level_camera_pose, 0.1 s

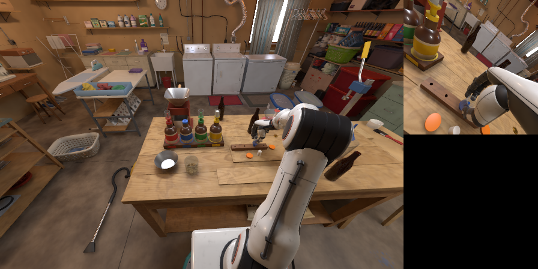R 378 640 678, 0 100 1, -13 -1 99, 27, tips 22 41 176, 33 88 178, 9 91 178, -14 57 91, -30 56 82. Base. Camera 748, 0 66 75, 100 0 0
R595660419500600501487499599027t500500500i500500500m500500500r500500500l500500500 B500500500

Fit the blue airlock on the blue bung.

R595659420500600501487499599011t504539485i497483494m499480491r500500496l501501496
